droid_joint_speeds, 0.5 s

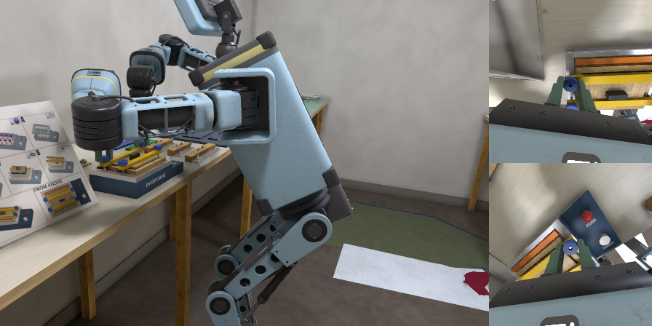R joints 140 16 -106 113 -76 74 134, 403 -22 908, 0 -1 -100, -68 -74 0, 27. L joints 114 41 -79 116 89 -98 -136, 452 163 909, 1 0 -100, -51 -86 0, 26. Torso joints 362. Base. Camera 0 1232 1250, 4 -95 -29, -100 -6 6

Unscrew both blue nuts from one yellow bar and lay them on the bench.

[-0.13, 0.03, 0.13, -0.01, -0.08, 0.14, -1.95, 0.84, -0.01, 0.00, 0.01, 0.00, 0.00, 0.00, 1.97, 0.83, 0.000, 0.000, 0.000, 0.000]
